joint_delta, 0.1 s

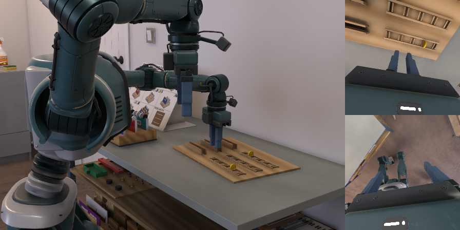R joints -13 134 49 124 -39 87 -124, 290 -200 338, 0 0 -100, 0 -100 0, 110. L joints 74 62 -76 104 -97 93 67, 445 310 89, -1 1 -100, 42 -91 -1, 20. Torso joints 355. Base. Camera 203 -1163 546, 6 97 -23, 100 -6 0

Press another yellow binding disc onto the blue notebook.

L501409492425476495509500 B500500500
